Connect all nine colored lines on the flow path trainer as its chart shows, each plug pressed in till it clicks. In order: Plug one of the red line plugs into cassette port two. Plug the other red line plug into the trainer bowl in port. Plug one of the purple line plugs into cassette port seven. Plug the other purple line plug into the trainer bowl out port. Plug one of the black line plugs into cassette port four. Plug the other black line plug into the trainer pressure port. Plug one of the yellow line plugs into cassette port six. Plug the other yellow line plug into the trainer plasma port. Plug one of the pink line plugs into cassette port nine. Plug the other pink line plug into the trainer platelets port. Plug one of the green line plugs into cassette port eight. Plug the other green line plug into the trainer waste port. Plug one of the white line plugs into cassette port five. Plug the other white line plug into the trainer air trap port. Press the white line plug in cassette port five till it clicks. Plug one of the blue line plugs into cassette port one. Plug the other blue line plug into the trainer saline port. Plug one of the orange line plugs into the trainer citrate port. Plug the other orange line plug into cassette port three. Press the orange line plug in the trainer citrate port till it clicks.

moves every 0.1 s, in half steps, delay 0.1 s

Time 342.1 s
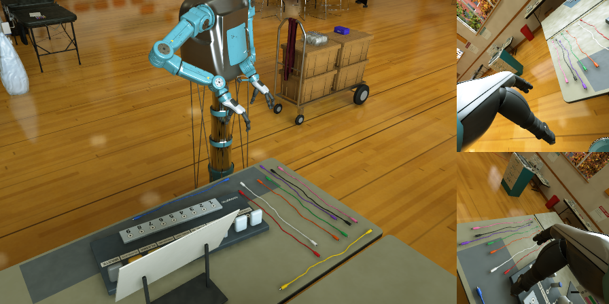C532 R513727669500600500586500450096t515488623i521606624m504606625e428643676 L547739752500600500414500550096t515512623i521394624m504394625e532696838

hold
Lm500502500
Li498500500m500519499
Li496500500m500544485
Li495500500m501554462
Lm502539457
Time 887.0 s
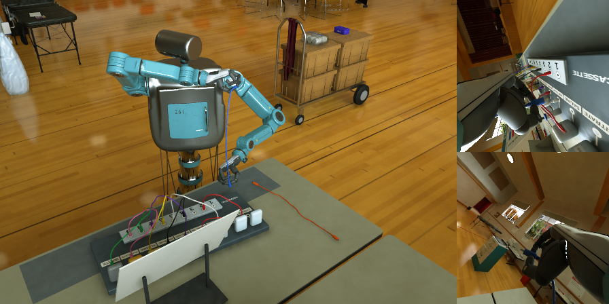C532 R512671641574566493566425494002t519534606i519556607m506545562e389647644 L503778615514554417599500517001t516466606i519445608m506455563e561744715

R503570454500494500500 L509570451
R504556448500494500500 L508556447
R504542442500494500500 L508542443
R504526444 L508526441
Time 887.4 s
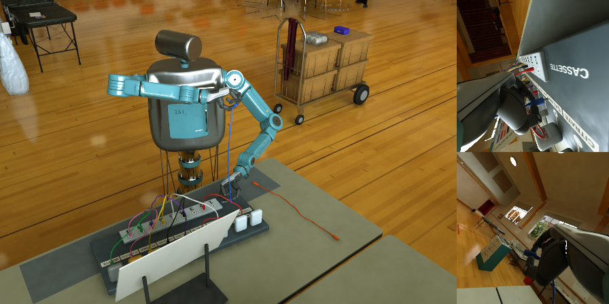C532 R512686632574567496567426496002t518534607i519556607m506545562e389664634 L505793605514554417599500516001t516466606i519445608m506455563e557746706

R504516444500496500500 L510514443
R504506448500496500500 L508506447
R505502450500496500500e516542493 L509500451e496478464
R505496458 L507496457e496462446
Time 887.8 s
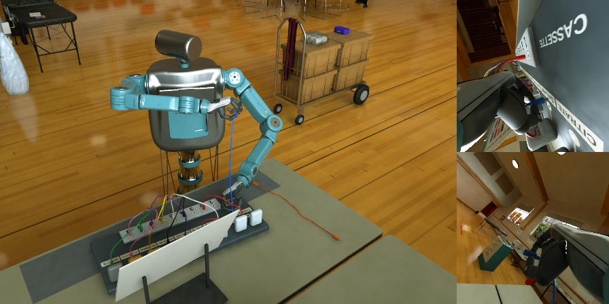C532 R513690620574567499567426499002t518534607i519556607m506545562e391676631 L507797593514554417599500516001t516466606i519445608m506455563e556740692

R506494466 L504494466
R504490478 L506488474
R501494488 L503494490
R500496496 L502496496
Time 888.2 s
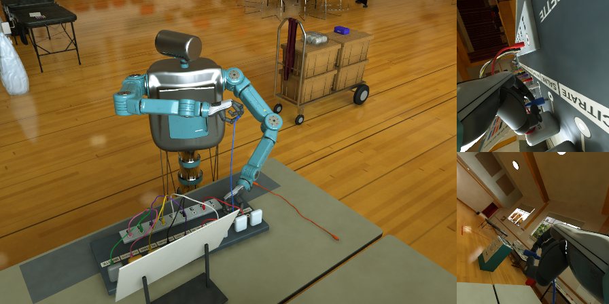C532 R514689613574567500567426499002t518534607i519556607m506545562e394680630 L508796585514554417599500516001t516466606i519445608m506455563e555733682

hold
hold
hold
hold
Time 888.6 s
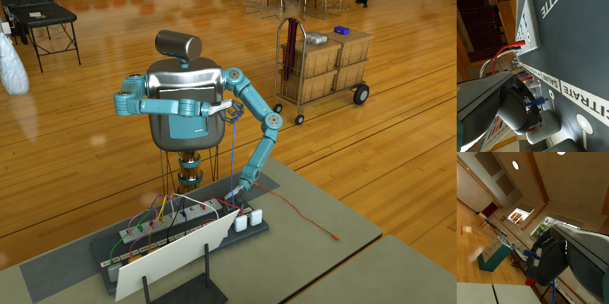C532 R514688612574567500567426499002t518534607i519556607m506545562e394680630 L508796584514554417599500516001t516466606i519445608m506455563e555732682

hold
R502500502
Lt504486492i503514492
hold
L498498500
hold
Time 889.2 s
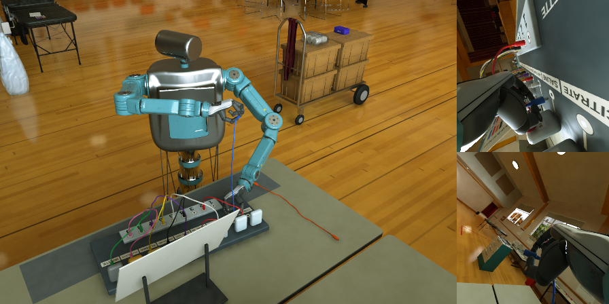C532 R514688612574567500567426499002t518534607i519556607m506545562e394680630 L508796584514554417599500516001t517466606i519445608m506455563e555732682

L500500500
hold
hold
hold
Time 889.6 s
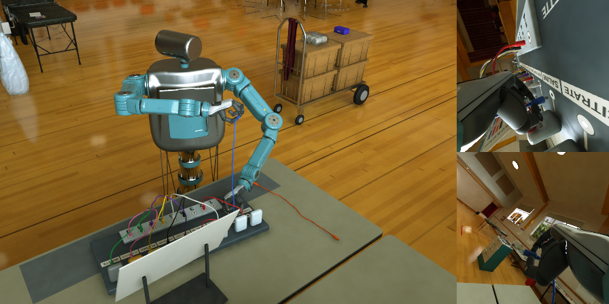C532 R514688612574567500567426499002t518534607i519556607m506545562e394680630 L508796584514554417599500516001t518466606i519445608m506455563e555732682

hold
hold
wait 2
R500502500 L498504498t501487493i503515491
R500506500 L496506496
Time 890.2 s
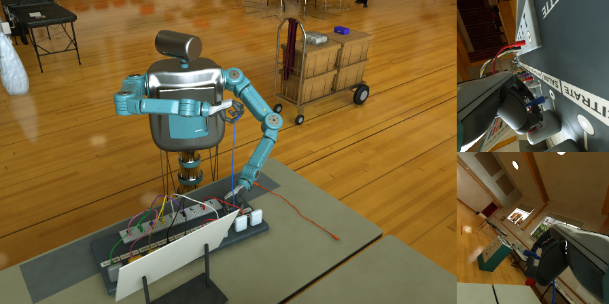C532 R514688612574567500567426499002t518534607i519556607m506545562e394680630 L508796584514554417599500516001t518466606i519445608m506455563e555732682

R500510500 L496510496
R500512500 L496512496
R500510500 L496508498
R500506500 L498506500
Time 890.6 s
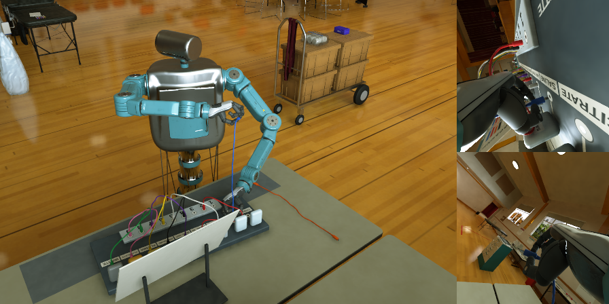C532 R514690612574567500567426499002t518534607i519556607m506545562e394681630 L507798584514554417599500516001t518466606i519445608m506455563e553732680

R500504500 L500506502
R500506500 L502506502
R500506500 L502506502
R500504500t501507497i500494498 L502506504
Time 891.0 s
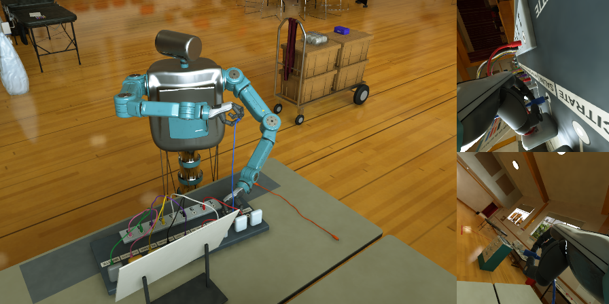C532 R514691612574567500567426499002t518534607i519556607m506545562e394682630 L507798584514554417599500516001t518466606i519445608m506455563e553732680

R500504500 L502508504
R500504500 L502508504
R500504500 L504508506
hold
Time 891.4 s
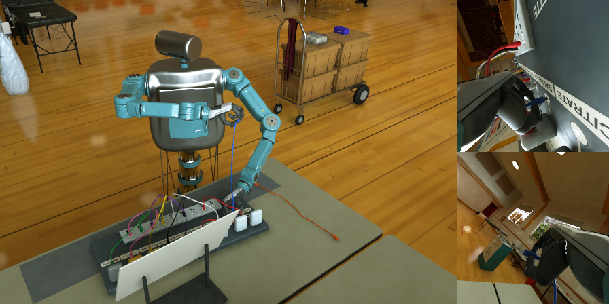C532 R514692612574567500567426499002t518534607i518557608m506545562e394683630 L507799584514554417599501516001t517466606i519445608m506455563e553732680

L504506506
L504506506
hold
hold
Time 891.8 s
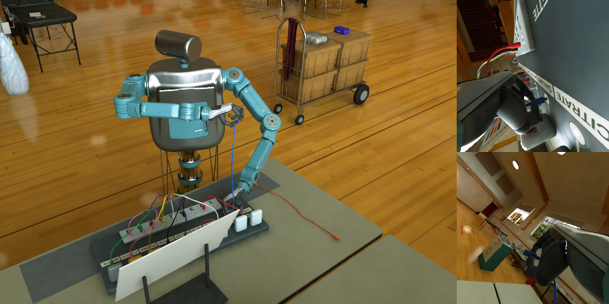C532 R514693612574567500567426499002t518534607i518557608m506545562e394683630 L507799585513554417599501516001t517466606i519445608m506455563e553732680

hold
hold
hold
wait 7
L504508502
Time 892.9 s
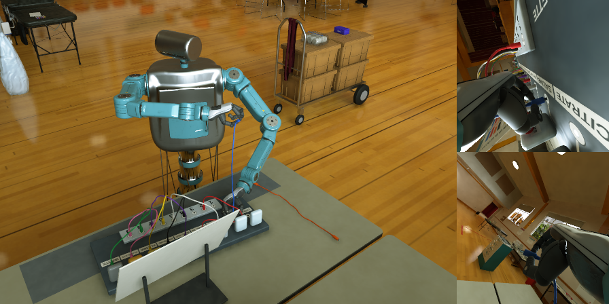C532 R514693612574567500567426499002t518534607i518557608m506545562e394683630 L507799585513554417599501516001t518466606i519445608m506455563e553733681

hold
hold
R502502498 L502508504
L502508506
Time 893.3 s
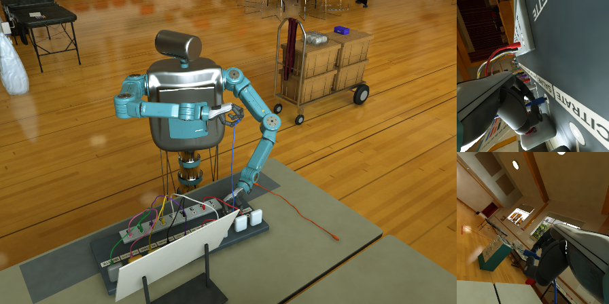C532 R514693612574567500567426499002t518534607i518557608m506545562e394683630 L507799585513554417599501516001t517466606i519445608m506455563e553732680

Ri501493496 L504508506
L506508506
L508508503
L506508502
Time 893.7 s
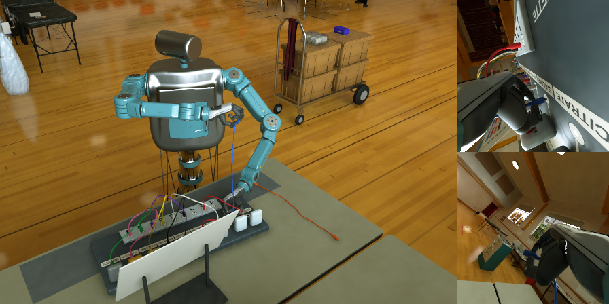C532 R514693612574567500567426499002t518534607i518556608m506545562e394683630 L507799585513554417599501516001t517466606i519445608m506455563e553733681

L504508500
hold
hold
R500500500
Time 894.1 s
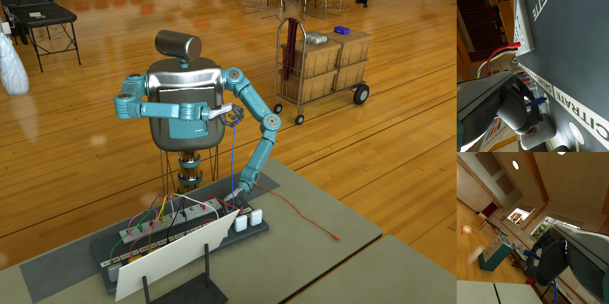C532 R514693612574567500567426499002t518534607i518556608m506545562e394683630 L507799585513554417599501516001t518466606i519445608m506455563e553732680

hold
hold
Lt501487494i503515490
hold
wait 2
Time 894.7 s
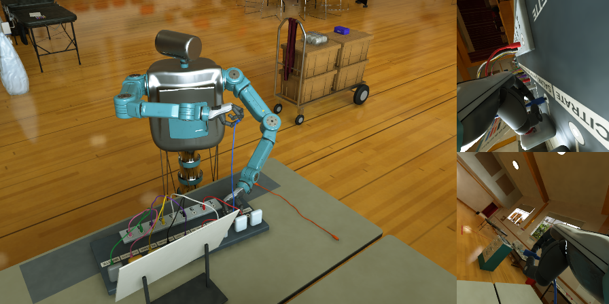C532 R514693612574567500567426499002t518534607i518556608m506545562e394683630 L507799585513554417599501516001t517466606i519445608m506455563e553732680

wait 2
L504510504t502485492i504517488
L506514506t503481489i505520485
L507518508
L509518507i505520485
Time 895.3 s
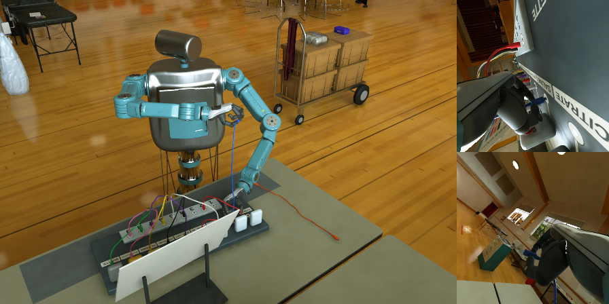C532 R514693612574567499567426499002t518534607i518556608m506545562e394683630 L508800585513554417599501516001t517466606i519445608m506455563e553732680

L509520507
L510520505
L511520507
L511520507
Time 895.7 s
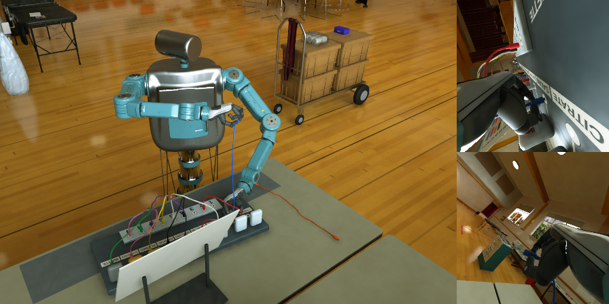C532 R514693612574567499567426499002t518534607i518556608m506545562e394683630 L508800585513554417599501516000t517465606i519445608m506455563e553732680

L509522507
L509526507
L508524505
L509522507
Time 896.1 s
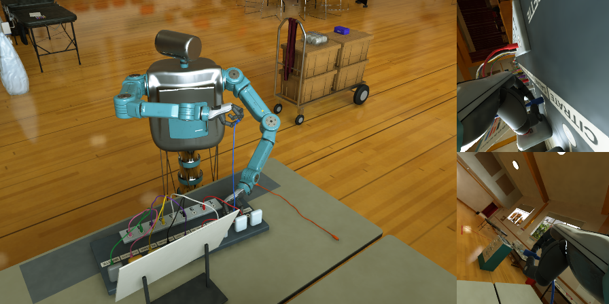C532 R514693612574567500567426499002t518534607i518556608m506545562e394683630 L508801585513554417599502516000t517465606i519445608m506455563e552732679

hold
hold
hold
hold
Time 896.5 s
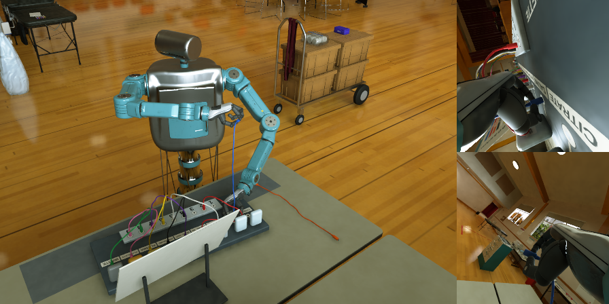C532 R514693612574567499567426499002t518534607i518556608m506545562e394683630 L508801585513554417599501516000t516465606i519445608m506455563e552732679

hold
hold
hold
hold
Rt501506498i501493496
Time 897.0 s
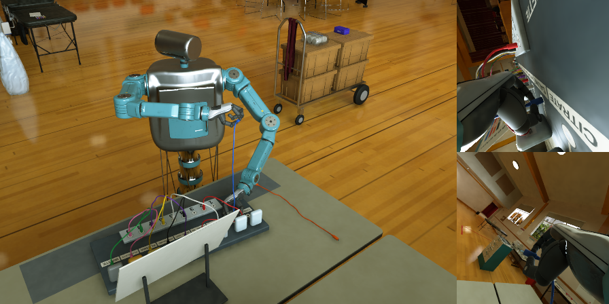C532 R514693612574567499567426499002t518534607i518556608m506545562e394683630 L508801585513554417599501516000t516465606i519445608m506455563e552732679

hold
hold
hold
hold
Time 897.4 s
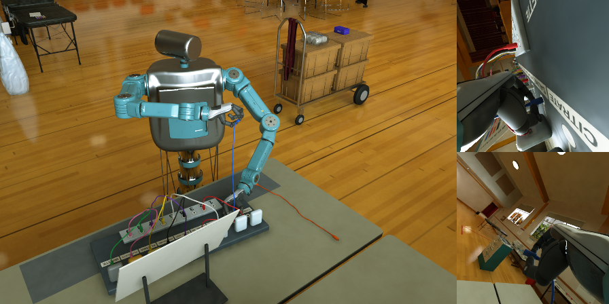C532 R514693612574567499567426499002t518533607i519556608m506545562e394683630 L508801585513554417599501516000t516465606i519445608m506455563e552732679

hold
hold
L506508506
L502496504t503486493i504516489
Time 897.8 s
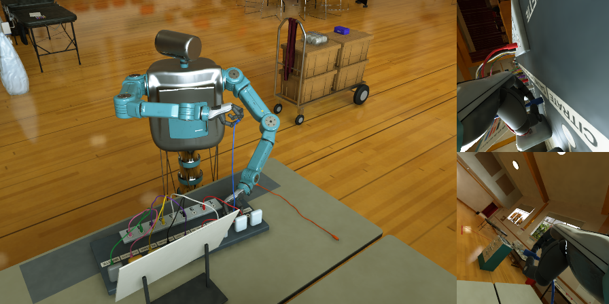C532 R514693612574567499567426499002t518533607i519556608m506545562e394683630 L508801585513554417599501516000t516465606i519445608m506455563e552732679

L502496502t501495498i501506497
Lt499500500i500499500
L502498502t499501499
Lt499502500i500499499
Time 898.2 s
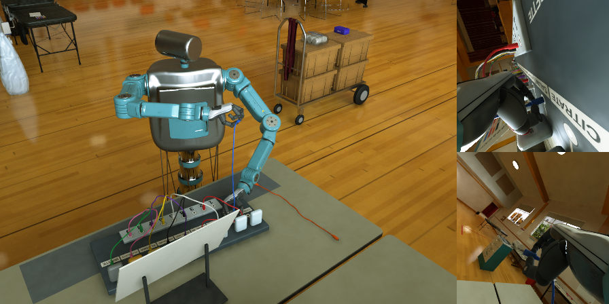C532 R514693612574567500567426499002t518533607i519556608m506545562e394683630 L508801585514555417599500517002t517466607i518443609m506455563e553733680

Lt499503501i500499499
Lt499506501i499495499m500500502
Lt500504500i499493499m500501506
Lt501501499i499495500
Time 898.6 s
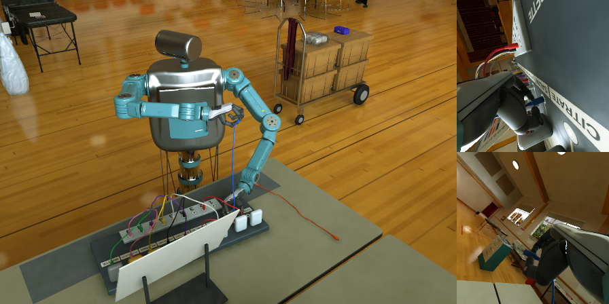C532 R514693612574567500567426499002t518533607i519556608m506545562e394683630 L508801585514554417599500517010t516471607i518439608m506456564e553733680

Lt502498499i500498500m500500506
L500500502i500501500m500500506
L498498506i500501500
L497496514m500500503
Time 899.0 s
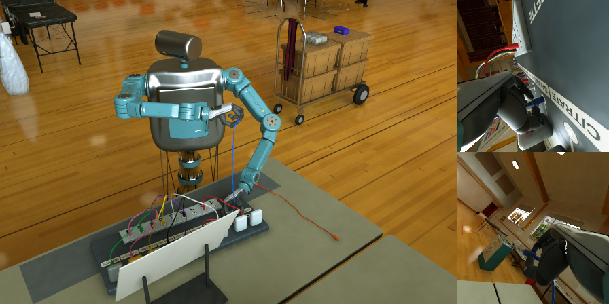C532 R514693612574567500567426499002t518533607i519556608m506545562e394683630 L508801585514554417599500516010t518470606i518436608m507456572e553733681

L492490529
L491480543
L492466557
L492452565
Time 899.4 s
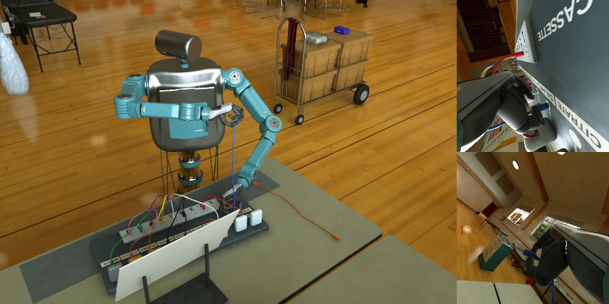C532 R514693612574567500567426499002t518533607i519556608m506545562e394683630 L506797592514555417599500516009t518470606i518436608m507456574e555740690

L492434563
L494418555
L491406545
L491404539
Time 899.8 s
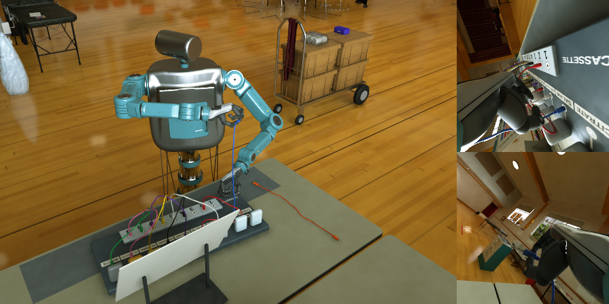C532 R514693612574567500567426499002t518533607i519556608m506545562e394683630 L505783605514555417599500516009t518470606i518436608m507456574e558745707

L492422529
L495446518
L497472508500500500500
hold
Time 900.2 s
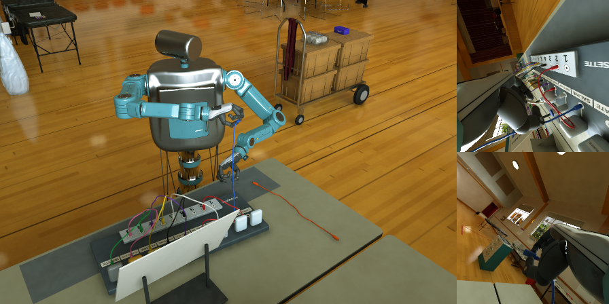C532 R514693612574567500567426499002t518533607i519556608m506545562e394683630 L503768611514554417599500517009t518470606i518436608m507456574e562743711

hold
hold
hold
hold
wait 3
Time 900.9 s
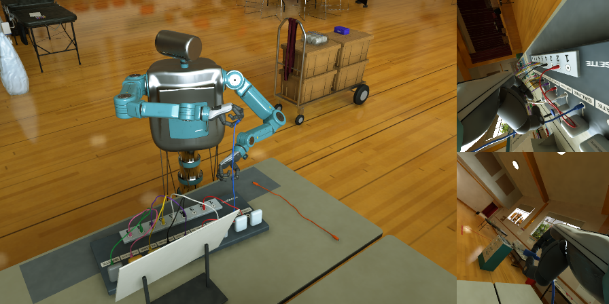C532 R514693612574567500567426499002t518533607i519556608m506545562e394683630 L503767611514554417599500517009t518470606i518436608m507456574e562743711

hold
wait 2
Rt500507496
hold
L500496502
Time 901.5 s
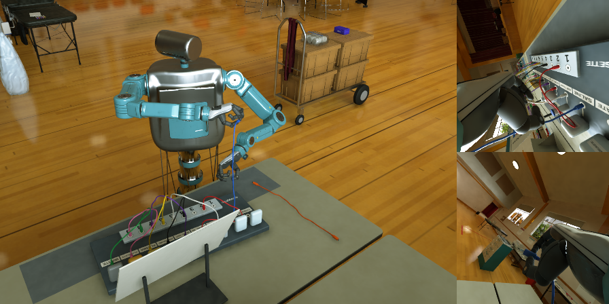C532 R514693612574567500567426499002t518533607i519556608m506545562e394683630 L503767611514554417599500517009t518470606i518436608m507456574e562743711

L500486502
L500470500
L500448498502496504500
L500432498505492510500
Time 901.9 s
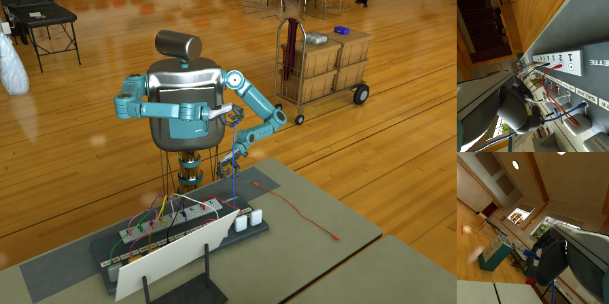C532 R514693612574567500567426499002t518533607i519556608m506545562e394683630 L503763611514554417599500517009t518470606i518436608m507456574e562742710

L500424500509488515500
R500502500 L502424500511482519500
R496512502 L506434500514478525500
R488528505 L516448503514476527500
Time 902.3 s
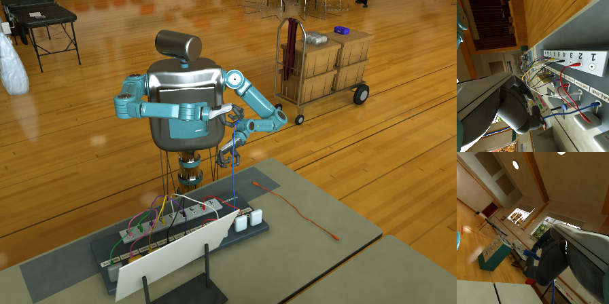C532 R514693612574567500567426499002t518533607i519556608m506545562e394683630 L504748611516562423596510528009t518470606i518436608m507456574e563740706

R481548509496502502500 L532462506514476527500
R475564514492504507500 L547476511516476527500
R473570516485506513500 L557488514516474529500
R473572518479508519500t501509496i502492496 L563494516514474529500e517492541
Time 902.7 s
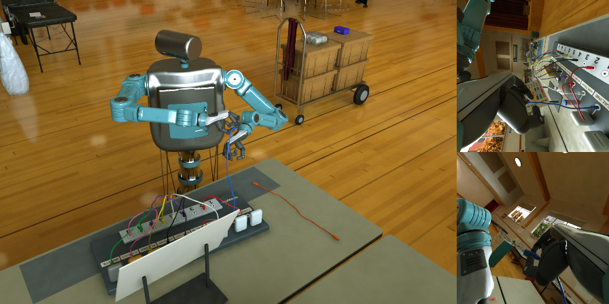C532 R510704614572569495569428501002t518534607i519556608m506545562e390687630 L511741613515573433585525546009t518470606i518436608m507456574e564739707

R475570520475510522500t501510495i502491495 L565496516514476527500e517490543
R477568520474512524500t501512494i502490494 L567498515516476527500
R477566518472514526500t501513493i502489492 L567498513516474527500
R475566516470514526500t501514493i502487492 L567498513516474527500
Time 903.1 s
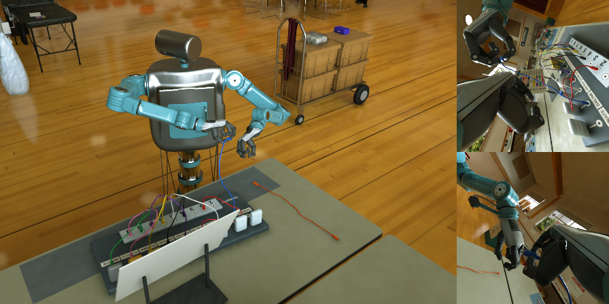C532 R504719617560577477580440507001t518534606i519556607m506545562e388676631 L525740617510582444569535563009t518470606i518436608m507456574e568736716

R475566516470514526500 L567498515516476527500
R477566518472514526500t502514493e560448526 L567498515516476527500
R477568518472514526500e557476518 L567498515514474527500
R477570516472512526500e555494512 L565498516514474527500
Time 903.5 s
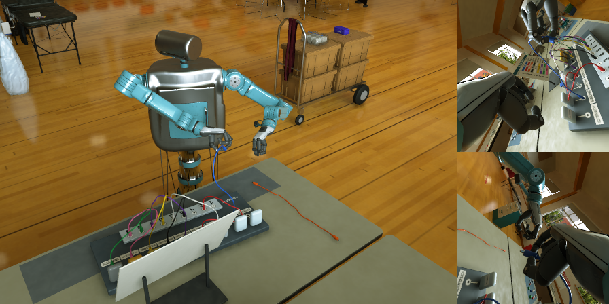C532 R498733620542578454590457510001t517534606i520555607m506545562e398661636 L539740621501589455548539578009t518470606i518436608m507456574e572732723

R477568516472512526500e555508508 L561498514514478525500
R477568518470514526500e559522506 L553498512513480521500
R477570518470514526500e554538500 L539500509509486515500
R477572518472514526500e550554497 L524498504505490510500
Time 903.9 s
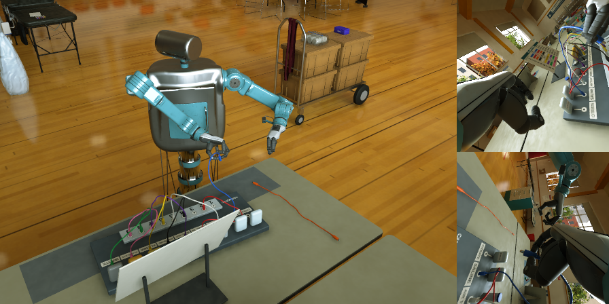C532 R493746622526573437596474509001t517534606i520555607m506545562e409663638 L549740624493592462530538587009t518470606i518436608m507456574e573730729

R477572516472514524500i502488493e546568495 L512500501
R479570513474512524500t502510495i501491495e538580493 Le500500500
R484572503477510520500t502509496i501493496e524590492
R487574491483508515500t502507497i501494497e503602490
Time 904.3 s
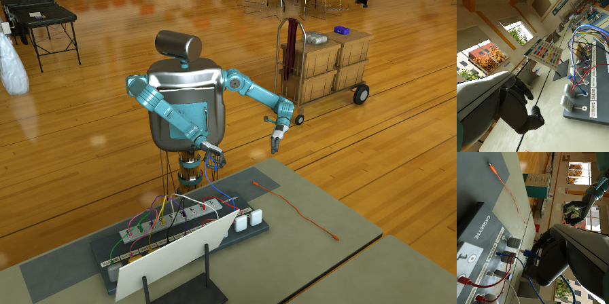C532 R487762625505560420600494502001t517534606i519556607m506545562e418677637 L553740624490593463524538589009t518470606i518436608m507456574e573730729

R490578477489504509500t502506497i501494497e477606486
R494578466e461608489
R497574460e458598495
R499566458500500500500t500508496i501492496e462586503
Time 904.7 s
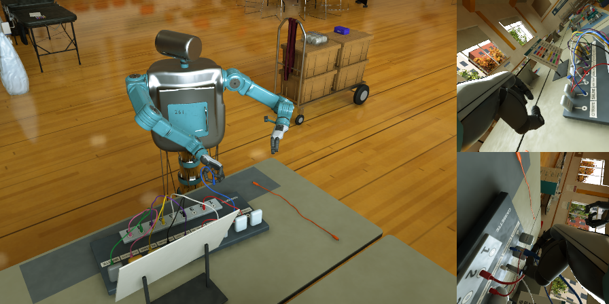C532 R485778619499554416600500499002t519534607i519556607m506545562e415699634 L552740624490593463525538589009t518470606i518436608m507456574e573730730

R499554458t500510495i502491495e468568506
R499544462t501511494i502490494e472554508
R500534468t501513493i502489493e476544508
R500524476t502514493i503487492e478536507
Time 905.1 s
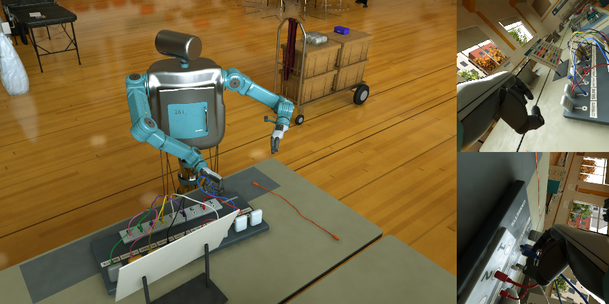C532 R485789611499554416600500499001t518534606i519556607m506545562e409714635 L552740624490593463525538589009t518470606i518436608m507456574e573730730

R499514484t501511495i500489494e482526505
R499506492t502506497i498493496e488514503
R500502496t502506498i499494497e494508502
hold
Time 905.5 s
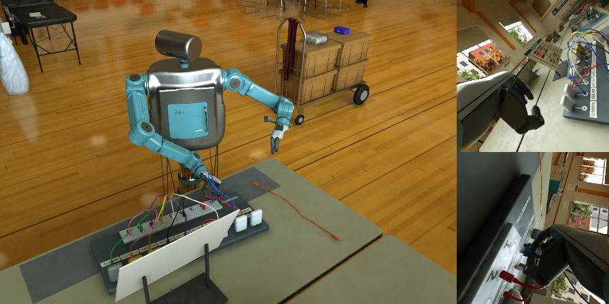C532 R485792608499554416600500499001t518534606i521556607m506545562e405720637 L552740624490593463525538589009t518470606i518436608m507456574e573730730

hold
hold
hold
hold
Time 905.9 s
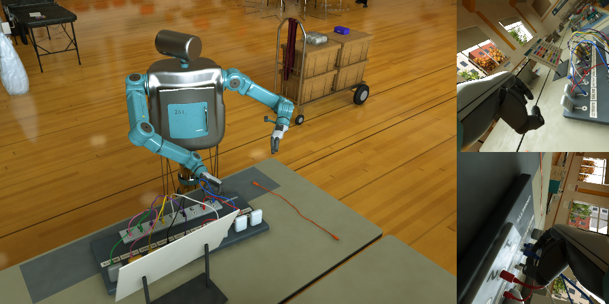C532 R485792608499554416600500499002t519534607i519556608m506545562e405720637 L552740624490593463525538589009t518470606i518436608m507456574e573730730

hold
hold
hold
hold
